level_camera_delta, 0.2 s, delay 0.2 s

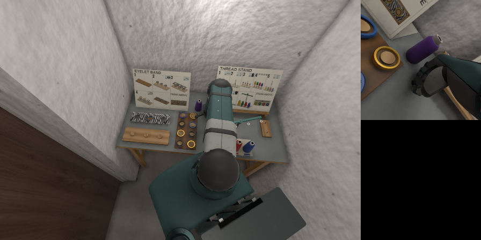R 194 1050 684, 14 99 0, -1 0 100, 28, tips 15 25 124, 21 68 125, 4 68 126. Base. Camera 1073, 0 86 52, 100 0 0

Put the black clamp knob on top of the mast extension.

R500500500500500500480t500500500i500498499m500491500 B500500500
